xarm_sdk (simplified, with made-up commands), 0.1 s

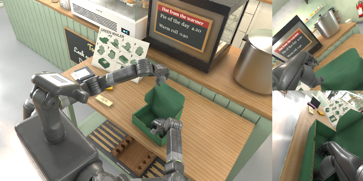R 535 -39 817, 0 1 -100, 34 94 1, 59, tips 15 8 124, 21 82 125, 4 83 125, -13 84 122, -27 86 109. L 638 53 1102, 26 0 -96, -96 0 -26, 25, tips 15 -17 124, 15 -72 125, 6 -44 74, -10 -40 66, -21 -39 60. Base. Camera -113 -475 1896, 52 50 -70, 73 -69 5
right.set_servo_cartesian([534.6, -38.6, 816.7, 179.6, 0.1, 160.1])
right.set_gripper_position(520)
right.move_thumb(15.4, 8.4, 123.7)
right.move_index(21.0, 81.6, 124.8)
right.move_middle(4.5, 82.6, 124.6)
right.move_ring(-12.8, 83.7, 121.7)
right.move_little(-27.4, 85.6, 109.5)
left.set_servo_cartesian([638.2, 53.4, 1102.5, -164.6, 0.1, -89.8])
left.set_gripper_position(226)
left.move_thumb(15.0, -17.5, 124.1)
left.move_index(15.2, -72.2, 125.3)
left.move_middle(6.4, -43.6, 74.4)
left.move_ring(-9.7, -39.9, 66.1)
left.move_little(-21.3, -39.0, 59.5)
base.move(0.0, 0.0, 0.0)

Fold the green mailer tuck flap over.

right.set_servo_cartesian([532.3, -41.2, 804.1, 179.9, -0.1, 160.1])
right.set_gripper_position(513)
right.move_thumb(15.4, 9.7, 124.0)
right.move_index(20.9, 81.9, 125.3)
right.move_middle(4.5, 82.6, 125.0)
right.move_ring(-12.8, 83.5, 121.7)
right.move_little(-27.5, 85.7, 109.1)
left.set_servo_cartesian([640.4, 53.5, 1086.4, -164.7, -0.1, -89.8])
left.set_gripper_position(176)
left.move_thumb(15.0, -21.4, 124.1)
left.move_index(15.2, -67.2, 125.3)
left.move_middle(6.4, -43.1, 74.4)
left.move_ring(-9.7, -39.9, 66.3)
left.move_little(-20.9, -39.1, 59.4)
base.move(0.1, 0.2, 0.0)
